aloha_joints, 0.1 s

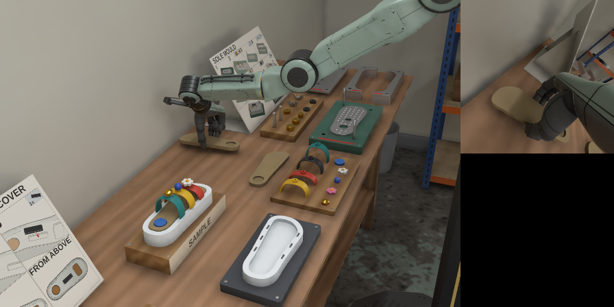R joints -21 48 34 -36 -88 100, 744 128 35, 0 0 -100, 25 -97 0, 54, tips 19 18 148, 31 92 150, 8 90 149, -13 48 73. Torso joints 697. Base. Camera -365 1301 879, 57 -66 -49, -77 -64 -4
[-0.374, 0.839, 0.595, -0.636, -1.536, 1.751, 0.47, 0.019, 0.018, 0.148, 0.031, 0.092, 0.150, 0.008, 0.090, 0.149, -0.013, 0.048, 0.073, 0.697, 0.000, 0.000, 0.000]

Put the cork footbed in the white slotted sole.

[-0.374, 0.810, 0.730, -0.636, -1.622, 1.687, 0.34, 0.020, 0.025, 0.148, 0.031, 0.088, 0.149, 0.008, 0.087, 0.149, -0.013, 0.049, 0.070, 0.697, 0.000, 0.000, 0.000]
